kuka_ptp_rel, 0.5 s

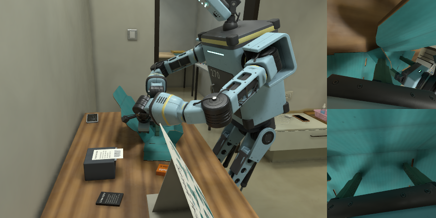R joints 83 26 -92 101 63 -82 85, 414 -83 795, 1 0 -100, -13 -99 0, 108. L joints 80 27 -76 79 99 -65 24, 498 39 852, -17 -60 -78, -22 -75 62, 0. Torso joints 462. Base. Camera 718 1097 1333, -26 -91 -33, -96 27 2

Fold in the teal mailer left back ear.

R: PTP_REL {A1 0.00, A2 -0.08, A3 -0.02, A4 -0.02, A5 -0.02, A6 -0.04, A7 0.07}
R: GRIP(107.9)
L: PTP_REL {A1 -1.04, A2 0.56, A3 1.73, A4 -1.06, A5 0.93, A6 -1.03, A7 -2.25}
